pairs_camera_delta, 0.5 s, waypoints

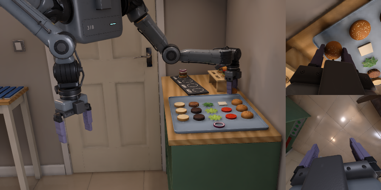R -219 122 956, 6 94 33, -64 28 -71, 94. L 508 -27 1668, 7 94 33, -67 29 -69, 50. Base. Camera 1460, -6 -94 -33

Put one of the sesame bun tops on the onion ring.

R: position x=-1 y=+0 z=+0 | L: position x=-85 y=-23 z=+58 rotation rx=-0.3 ry=-1.8 rz=-0.5 grip=-3 | base forward=+0 left=+0 turn_left=+0.0
